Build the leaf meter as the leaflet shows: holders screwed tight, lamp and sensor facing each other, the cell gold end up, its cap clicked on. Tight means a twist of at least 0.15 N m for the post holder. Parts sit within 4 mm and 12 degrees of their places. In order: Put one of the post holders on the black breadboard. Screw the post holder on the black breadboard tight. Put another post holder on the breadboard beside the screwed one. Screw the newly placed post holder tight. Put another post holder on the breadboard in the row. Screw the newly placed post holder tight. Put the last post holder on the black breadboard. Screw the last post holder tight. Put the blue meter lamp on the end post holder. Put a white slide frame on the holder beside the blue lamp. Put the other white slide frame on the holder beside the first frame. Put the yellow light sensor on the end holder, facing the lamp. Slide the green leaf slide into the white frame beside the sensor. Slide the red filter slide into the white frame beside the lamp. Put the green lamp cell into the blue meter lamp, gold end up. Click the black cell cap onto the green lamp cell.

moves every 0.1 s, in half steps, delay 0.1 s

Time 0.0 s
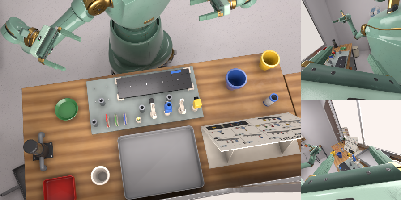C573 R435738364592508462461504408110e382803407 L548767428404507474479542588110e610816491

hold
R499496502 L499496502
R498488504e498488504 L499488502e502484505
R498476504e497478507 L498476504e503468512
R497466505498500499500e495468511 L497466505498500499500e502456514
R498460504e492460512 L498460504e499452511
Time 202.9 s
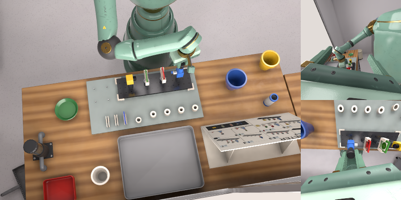C573 R535792379499600500409499459023e465752380 L577711421405507469475542587110e631749497

R499514502
R499512502
R498512499
R498514499
R499512502
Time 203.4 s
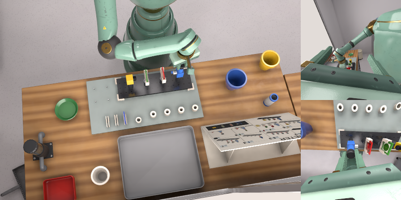C573 R535796379499600500409499459023e464755381 L577711421405507469475542587110e631749497

R499516502
R498516499
hold
hold
hold
R497510501
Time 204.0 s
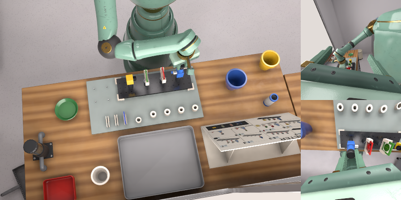C573 R535796379499600500409499459023e465755381 L576711422405507469475542587110e631749497

R497504501
R500498500e501504503
R500494500
hold
R499494502
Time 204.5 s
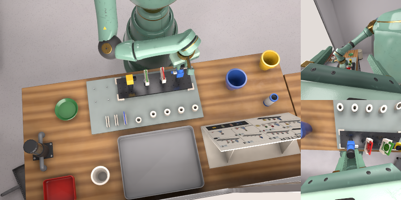C573 R535796379499600500409499459023e465755381 L577711421405507469475542587110e631749497

hold
hold
hold
R500502500
R500506500
R500506500
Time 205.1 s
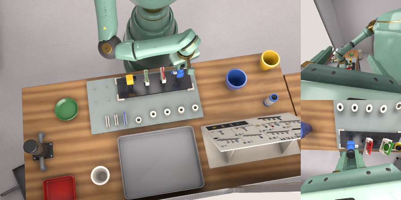C573 R535796379499600500409499459023e465755382 L577711421405507469475542587110e631749497

hold
hold
hold
R497502501500500500515
hold
hold
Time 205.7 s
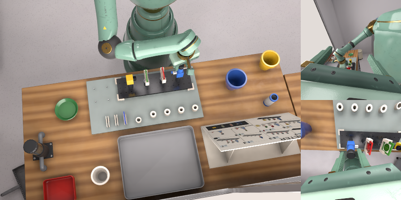C573 R535796379499600501409499459038e465755382 L577711421405507469475542587110e631749497

hold
hold
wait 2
R500484500
R498468504500500500514
R493456519
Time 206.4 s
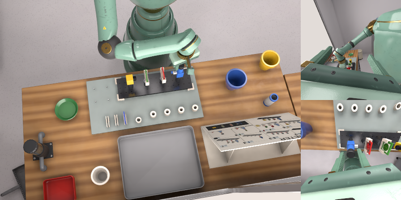C573 R535793380499600500409499459044e465753380 L577711421405507469475542587110e631749497

R485452537500500500516
R475464557
R469484571502500501506
R466494577e483496499
R467496575502500501503e488500501
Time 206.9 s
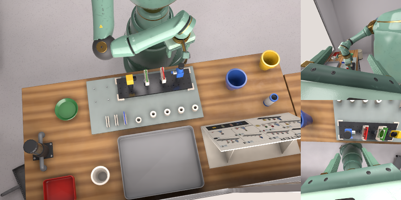C573 R528785395500600500409500459066e460747377 L577711421405507469475542587110e631749497

R474498561
R480498542
R490498522
hold
hold
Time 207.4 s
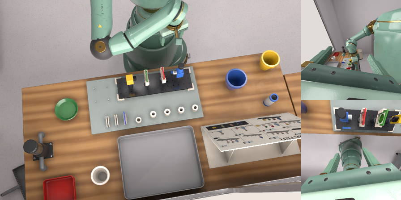C573 R524785404499600501409500459069e459746377 L577711421405507469475542587110e631749497

hold
hold
hold
hold
hold
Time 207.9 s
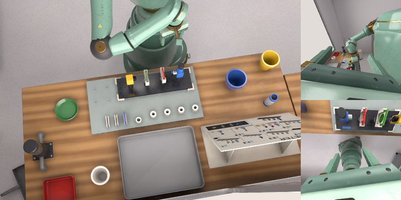C573 R524785404499600501409500459069e459746377 L577711421405507469475542587110e631749497

hold
hold
hold
hold
hold
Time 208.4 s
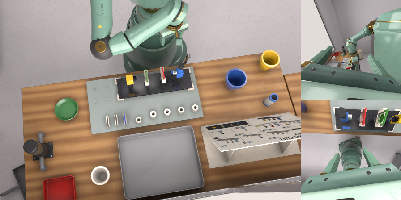C573 R524785404499600501409500459069e459746377 L577711421405507469475542587110e631749497

done
